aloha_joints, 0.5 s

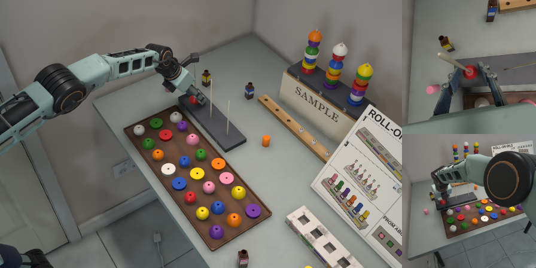R joints -6 76 17 40 -28 37 19, 841 157 45, 50 5 -87, 11 -99 0, 53. Torso joints 373. Camera 197 -749 1091, 39 53 -75, 80 -60 -1
[-0.113, 1.327, 0.290, 0.701, -0.490, 0.639, 0.325, 0.38, 0.373]

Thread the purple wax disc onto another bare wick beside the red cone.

[-0.108, 1.293, 0.292, 0.723, -0.485, 0.652, 0.322, 0.38, 0.373]
